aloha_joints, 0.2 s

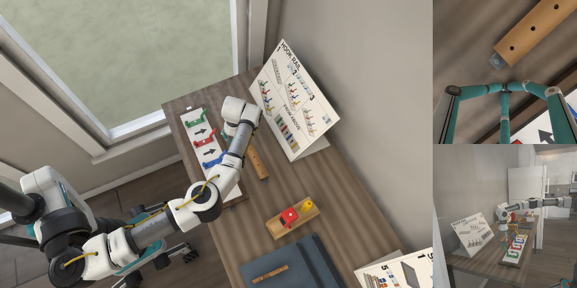R joints 96 9 -102 48 -82 81 30, 692 17 12, 0 0 -100, -99 -15 0, 11, tips 0 -12 199, 10 6 199, -10 6 200. Torso joints 275. Base. Camera 429 -459 1176, 15 40 -90, 85 -51 -9
[1.670, 0.153, -1.777, 0.839, -1.433, 1.414, 0.523, 0.06, 0.000, -0.012, 0.199, 0.010, 0.006, 0.199, -0.010, 0.006, 0.200, 0.275, 0.000, 0.000, 0.000]

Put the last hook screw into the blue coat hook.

[1.670, 0.153, -1.777, 0.839, -1.433, 1.414, 0.524, 0.02, 0.000, -0.008, 0.199, 0.006, 0.004, 0.199, -0.006, 0.003, 0.200, 0.275, 0.000, 0.000, 0.000]
